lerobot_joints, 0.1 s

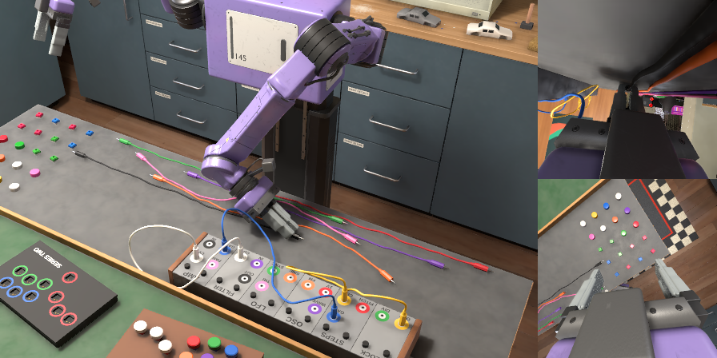R joints 66 117 137 127 66 102 -170, 353 -479 254, 39 -18 -90, -43 -90 0, 94. L joints 116 4 30 97 -46 -105 14, 460 251 18, 3 82 -57, -100 3 0, 10. Torso joints 727. Base. Camera 1394 691 972, -70 -36 -62, -46 89 0
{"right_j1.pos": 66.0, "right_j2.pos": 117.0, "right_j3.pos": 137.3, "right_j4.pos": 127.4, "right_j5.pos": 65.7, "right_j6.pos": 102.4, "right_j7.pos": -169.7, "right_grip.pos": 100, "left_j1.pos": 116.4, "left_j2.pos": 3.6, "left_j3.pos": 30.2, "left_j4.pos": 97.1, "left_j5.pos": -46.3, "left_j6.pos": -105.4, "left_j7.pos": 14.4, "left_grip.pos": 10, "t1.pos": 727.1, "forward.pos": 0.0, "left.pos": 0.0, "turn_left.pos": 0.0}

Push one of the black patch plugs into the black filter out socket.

{"right_j1.pos": 65.8, "right_j2.pos": 116.8, "right_j3.pos": 137.5, "right_j4.pos": 127.3, "right_j5.pos": 65.6, "right_j6.pos": 102.6, "right_j7.pos": -169.7, "right_grip.pos": 100, "left_j1.pos": 116.2, "left_j2.pos": 3.7, "left_j3.pos": 30.1, "left_j4.pos": 96.9, "left_j5.pos": -46.6, "left_j6.pos": -105.3, "left_j7.pos": 14.3, "left_grip.pos": 0, "t1.pos": 726.8, "forward.pos": 0.1, "left.pos": 0.0, "turn_left.pos": 0.0}
